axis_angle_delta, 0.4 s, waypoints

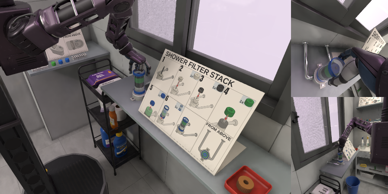R 459 -212 139, 0 0 -100, 68 -73 0, 66, tips 13 0 105, 20 79 105, 5 79 105, -9 34 52, -18 34 46. Base. Camera -23 -885 587, 50 65 -58, 79 -61 -1

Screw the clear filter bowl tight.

position: -0.1 0.2 0.0; rotation: 0.01 0.00 1.00 46.4; thumb: 0.0 0.0 0.0; index: 0.0 0.0 0.0; middle: 0.1 0.0 0.0; ring: 0.0 0.0 0.3; little: 0.1 0.0 0.2
base: 0.0 0.0 0.0
